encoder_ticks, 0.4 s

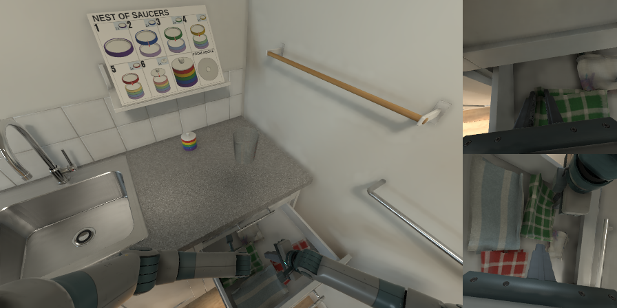R joints 31 33 -81 88 27 -32 -58, 521 -78 711, 36 44 -82, 68 48 56, 0. L joints 30 11 -86 67 5 -75 119, 511 112 635, 39 32 -86, 63 -77 0, 21. Torso joints 889. Base. Head 10 42. Camera 136 13 1621, 73 13 -67, 17 -99 0
2399,2422,1129,3048,2356,1679,1393,0,2390,2176,1065,2815,2107,1192,3397,21,889,0,0,2048,2161,2526

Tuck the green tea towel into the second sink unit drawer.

2399,2422,1128,3048,2357,1679,1392,0,2393,2162,1069,2793,2109,1203,3392,8,889,0,0,2048,2159,2526
